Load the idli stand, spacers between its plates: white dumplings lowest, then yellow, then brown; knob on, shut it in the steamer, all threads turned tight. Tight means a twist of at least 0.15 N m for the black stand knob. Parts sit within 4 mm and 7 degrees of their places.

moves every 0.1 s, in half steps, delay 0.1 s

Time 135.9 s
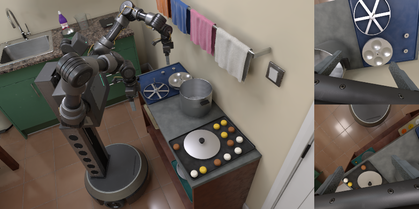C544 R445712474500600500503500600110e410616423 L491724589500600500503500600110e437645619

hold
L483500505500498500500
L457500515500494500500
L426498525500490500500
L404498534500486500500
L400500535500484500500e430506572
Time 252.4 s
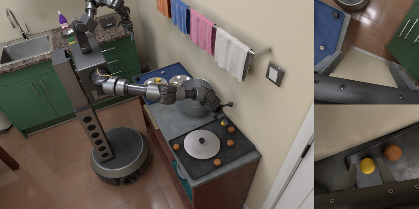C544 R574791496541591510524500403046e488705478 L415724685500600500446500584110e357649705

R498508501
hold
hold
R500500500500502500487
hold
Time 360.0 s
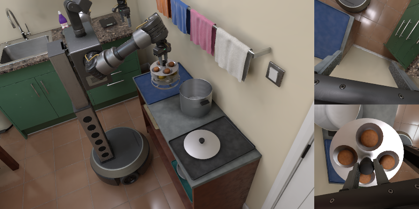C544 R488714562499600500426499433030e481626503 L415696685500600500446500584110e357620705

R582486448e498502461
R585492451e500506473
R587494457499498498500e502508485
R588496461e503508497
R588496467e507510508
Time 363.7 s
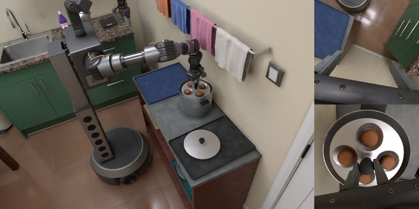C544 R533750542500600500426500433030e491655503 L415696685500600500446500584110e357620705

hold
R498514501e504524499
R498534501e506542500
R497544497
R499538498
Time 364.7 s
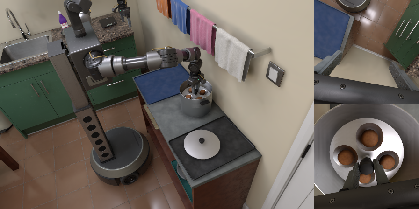C544 R533763542500600500426500433031e493666503 L415696685500600500446500584110e357620705

hold
R500500500500500500515
hold
hold
hold
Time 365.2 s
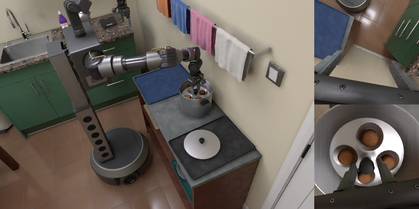C544 R533763542500600500426500433045e493666504 L415696685500600500446500584110e357620705

R499496498
R499472498
R499444498
R497428490500498500500
R497430478499496498500
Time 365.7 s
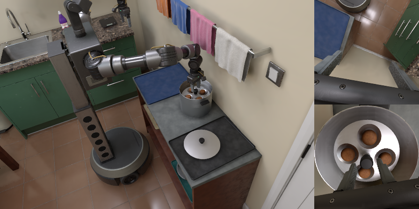C544 R533753541500600500426500433045e492660501 L415696685500600500446500584110e357620705

R499448448497494497500
R500466418495490497500
R501486393494484495500
R501500380494482495500e477484411
R499510373494482494500
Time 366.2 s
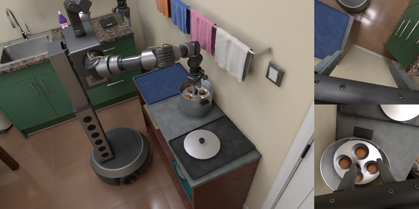C544 R533745523504600497433501426045e489654488 L415696685500600500446500584110e357620705

R498514375494482494500e471512406
R499526379494482494500e470526409
R499538381494482494500e467538412
R500550383494484494500e464546417
R501556387496484493500e462550424
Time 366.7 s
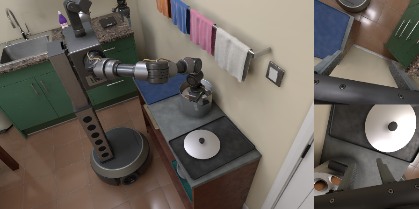C544 R532752490510599493446500416045e482658464 L415696685500600500446500584110e357620705

R500558391496484493500e463550434
R500558396496486493500e460548437
R499554408496488493500
R501548427498490492500
R500542452498492494500
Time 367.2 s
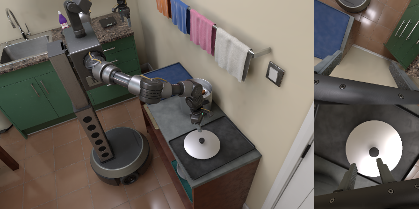C544 R533767464517598492457500410045e472670447 L415696685500600500446500584110e357621705

R499536475
R500522494
hold
hold
hold
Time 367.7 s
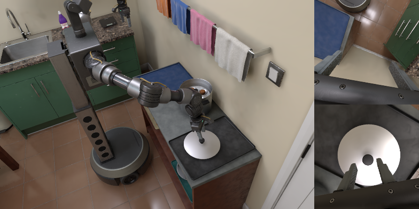C544 R533774459519598492459500409045e470674445 L415696685500600500446500584110e357621705

hold
hold
R502500499
L500500500
hold
R500500500
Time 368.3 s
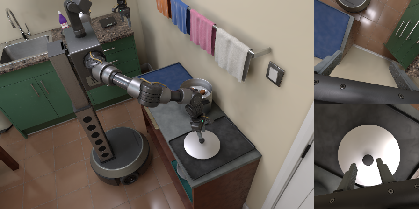C544 R533774458519598492459500409045e471674445 L415696685500600500446500584110e357621705

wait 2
R500522500
R498544499
R498556499
R500556500
R500548500
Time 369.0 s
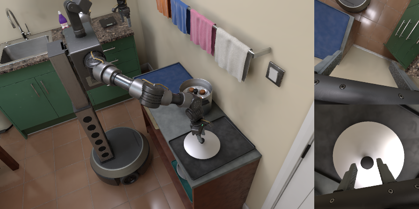C544 R533783458519598492459500409045e472678447 L415696685500600500446500584110e357621705

R500534500
R500516500
R500504500
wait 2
R500500500500500500460
R500500500500500500460
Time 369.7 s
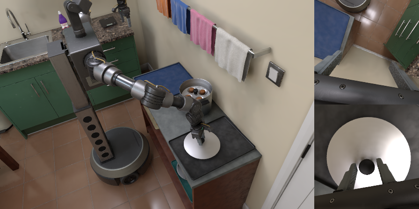C544 R533789458519598492459500409045e473682450 L415696685500600500446500584110e357621705

R500500500500500500460
R500500500500500500461
hold
hold
R498482501
R497452503
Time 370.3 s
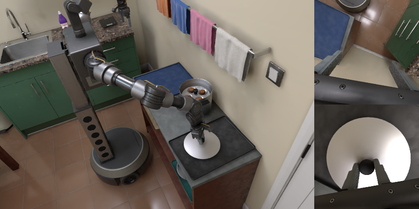C544 R533789458519598492459500409033e473682450 L415696685500600500446500584110e357621705

R493418517
R484392536e484442476
R480378552
R478376559
R477380563
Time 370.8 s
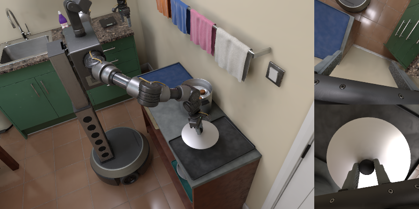C544 R530768465520598492459500409033e470671444 L415696685500600500446500584110e357620705

R482384570
R482404585e519454530
R482430606e535448554
R485458622e546450574
R491478635e553460592
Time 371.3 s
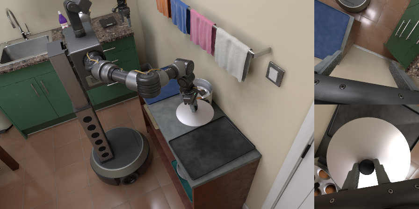C544 R525742485519598492459500409033e472659449 L415696685500600500446500584110e357620705

R502494635e554462607
R512500634e551468618
R522500633
R531500629
R535502615
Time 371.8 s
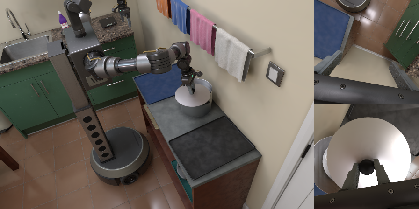C544 R526740520519598491459500409033e486650477 L415696685500600500446500584110e357620705

R533508594
R524518564
R511528530
R504526507
R502512499
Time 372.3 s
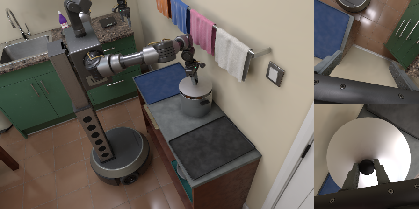C544 R533744542519598491459500409033e491654499 L415696685500600500446500584110e357620705

R499502498
hold
hold
R500498500
R501500498
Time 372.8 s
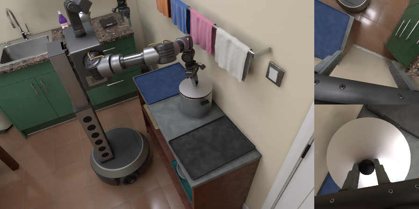C544 R533745542519598492459500409033e491655499 L415696685500600500446500584110e357620705

R499504498
R500508500
R500510500
R500510500
R498510501
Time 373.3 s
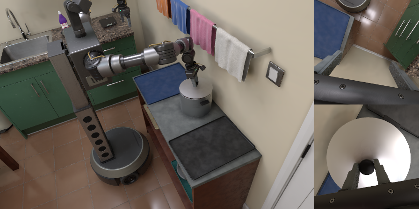C544 R534747541519598492459500409033e491656500 L415696685500600500446500584110e357620705

R498510501
R500508500
hold
hold
hold
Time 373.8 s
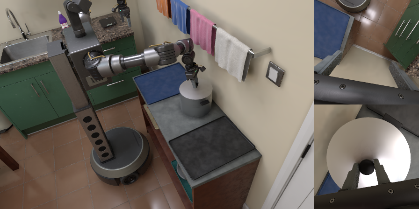C544 R534749541519598492459500409033e491658500 L415696685500600500446500584110e357620705

R500500500
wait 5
R500500500500500500513
hold
hold
hold
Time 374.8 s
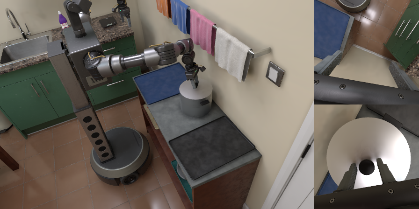C544 R534749541519598492459500409046e491658500 L415696685500600500446500584110e357620705

R500494500
R500472500
R498446499
R489426497e488442493
R477418494e481428487
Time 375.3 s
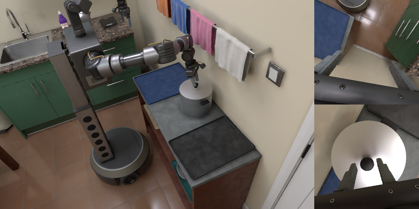C544 R533742541519598492459500409046e491654499 L415696685500600500446500584110e357620705

R459430489
R450450486e482454470
R454470487e483458478
R465480490
R481490493
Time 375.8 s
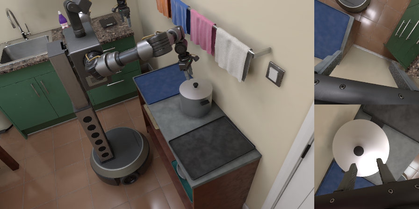C544 R522727538520598492459500409046e486638493 L415696685500600500446500584110e357620705

hold
hold
hold
hold
hold
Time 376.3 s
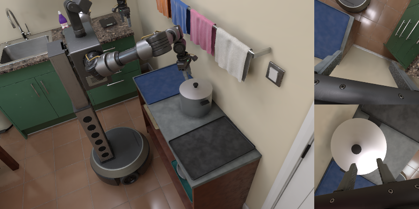C544 R522727538519598492459500409046e485638492 L415696685500600500446500584110e357620705

hold
hold
hold
hold
hold
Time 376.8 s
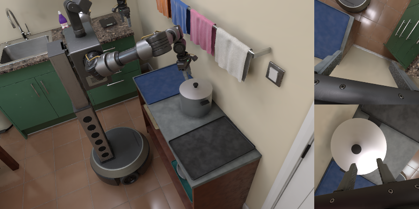C544 R522727538519598492459500409046e485638492 L415696685500600500446500584110e357620705

hold
hold
hold
hold
hold
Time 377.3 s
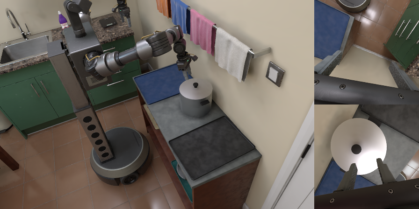C544 R522727538519598492459500409046e485638492 L415696685500600500446500584110e357620705

done
